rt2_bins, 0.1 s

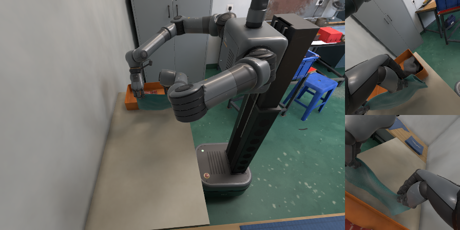R 569 -66 158, 0 -8 -100, -6 99 -9, 0, tips 16 36 124, 24 51 125, 6 53 125, -13 48 121. L 399 -77 160, 0 -8 -100, -6 100 -8, 0, tips 16 -36 124, 24 -52 125, 6 -53 125, -13 -48 121. Base. Camera 376 719 780, 2 -70 -71, -100 2 -4

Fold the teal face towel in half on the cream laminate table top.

0 128 132 120 122 128 128 255 128 128 128 128 128 128 128 128 128 128 128 128 128 133 120 123 129 128 255 128 128 128 128 128 128 128 128 128 128 128 128 128 128 128
